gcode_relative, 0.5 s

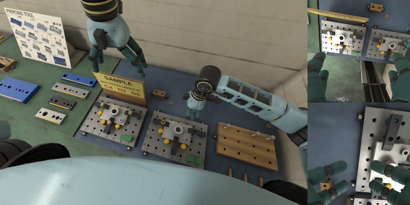R 395 -121 125, 0 0 -100, -100 3 0, 33, tips 19 -24 109, 19 24 109, -19 24 109, -19 -24 109. L 362 142 396, 0 0 -100, 0 -100 0, 112, tips 19 66 131, 19 -66 131, -19 -66 131, -19 66 131. Base. Camera 119 9 653, 48 7 -87, 15 -99 0

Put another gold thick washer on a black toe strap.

T1 G91 G1 X47.1 Y32.1 Z-48.3 A0.0 B0.0 C0.0 S32.1
T2 G91 G1 X0.1 Y0.8 Z-0.1
